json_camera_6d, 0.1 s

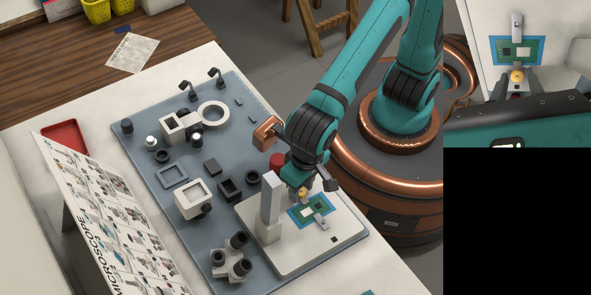R 178 97 1330, 2 59 80, -72 57 -40, 38. Camera 1183, -2 -59 -80
{"arm": {"position": [0.178, 0.097, 1.330], "rotation": [0.694, 0.571, -0.439, -0.719, 0.568, -0.400], "gripper": 0.038}}

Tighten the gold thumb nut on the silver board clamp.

{"arm": {"position": [0.178, 0.098, 1.330], "rotation": [0.691, 0.573, -0.440, -0.722, 0.566, -0.398], "gripper": 0.036}}
